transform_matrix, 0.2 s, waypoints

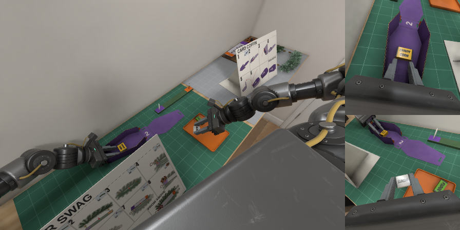R 385 -339 974, 42 56 -71, 80 -60 0, 37. L 530 25 879, 9 -72 -69, -99 -12 -1, 30. Base. Head -31 51. Camera 112 -40 1549, 54 -33 -78, -52 -85 0
right matrix: 0.431 0.799 0.420 0.385 0.570 -0.601 0.560 -0.339 0.700 -0.002 -0.714 0.974; gripper: 0.037
left matrix: 0.076 -0.993 0.087 0.530 -0.689 -0.115 -0.716 0.025 0.721 -0.005 -0.693 0.879; gripper: 0.030
base: 0.000 0.000 0.000
head: -0.550 0.891

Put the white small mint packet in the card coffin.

right matrix: 0.276 0.923 0.269 0.422 0.655 -0.385 0.650 -0.278 0.703 -0.003 -0.711 0.988; gripper: 0.032
left matrix: 0.080 -0.993 0.083 0.529 -0.700 -0.116 -0.705 0.027 0.710 -0.002 -0.705 0.870
